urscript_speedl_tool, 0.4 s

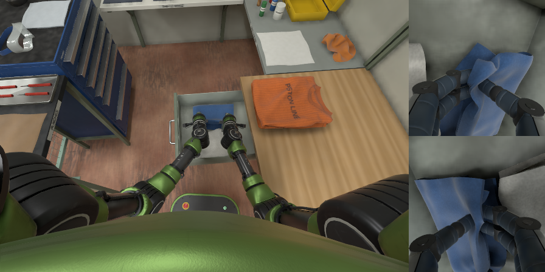R 116 892 476, -3 88 48, -10 47 -88, 2, tips 0 -9 143, 12 9 145, -12 10 145. L -23 894 484, 1 88 48, -13 -47 87, 2, tips 0 10 144, 12 -9 145, -12 -9 145. Base. Head 3 66. Camera 1590, 0 91 41, 100 0 0

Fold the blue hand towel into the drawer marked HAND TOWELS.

speedl(in_tool([0.001, 0.006, -0.014, 0.00, 0.00, 0.00]), a=5) # right
rq_move(201) # right
set_thumb([0.000, -0.054, 0.013]) # right
set_index([0.000, 0.046, 0.008]) # right
set_middle([0.000, 0.046, 0.009]) # right
speedl(in_tool([0.000, -0.006, -0.012, 0.00, 0.00, 0.00]), a=5) # left
rq_move(202) # left
set_thumb([0.000, 0.054, 0.010]) # left
set_index([0.000, -0.046, 0.008]) # left
set_middle([0.000, -0.045, 0.008]) # left
set_base([0.000, 0.000, 0.000])
set_head([0.00, 0.00])
